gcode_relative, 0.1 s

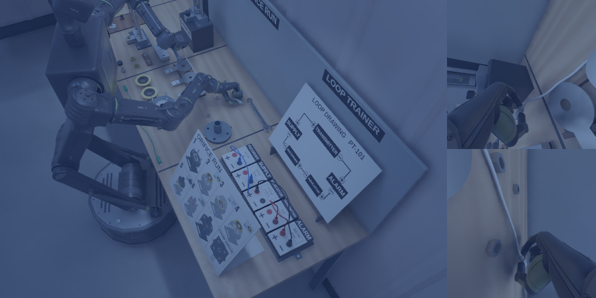R 609 76 10, 53 -50 -68, 72 69 6, 2, tips 16 35 106, 20 59 107, 7 45 63, -10 42 56, -22 41 51. L 353 429 59, -22 50 -84, -87 -48 -5, 2, tips 16 -35 105, 19 -58 106, 7 -45 62, -11 -43 55, -22 -42 51. Base. Camera 412 -1055 1294, 6 56 -82, 99 -11 -1

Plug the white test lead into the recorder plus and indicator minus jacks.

T1 G91 G1 X0.8 Y0.9 Z9.4 A0.0 B0.0 C0.0 S0.0
T1 M100 (thumb) -0.4 -3.0 1.5
T1 M100 (index) -0.9 2.9 1.5
T1 M100 (middle) 0.0 1.0 -0.9
T2 G91 G1 X1.6 Y-2.3 Z6.5 A0.0 B0.0 C0.0 S0.0
